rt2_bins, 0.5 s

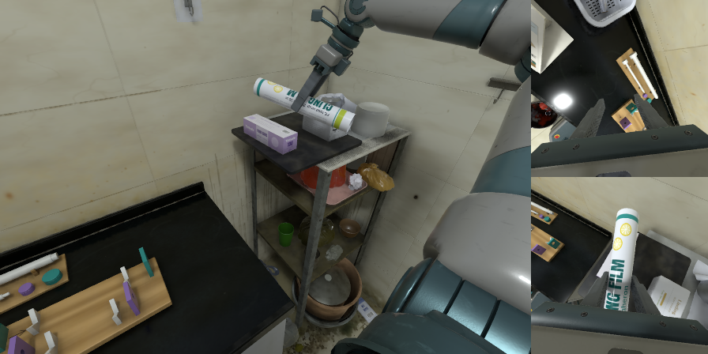R 566 -578 1158, 44 20 -88, 31 -95 -6, 51. L 627 478 1056, 28 -29 -92, 80 -46 39, 70. Base. Head -41 35. Camera 120 -58 1383, 62 -53 -58, -65 -76 0

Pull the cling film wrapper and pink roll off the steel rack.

0 95 185 134 167 97 169 161 128 128 128 128 128 128 116 128 128 128 128 128
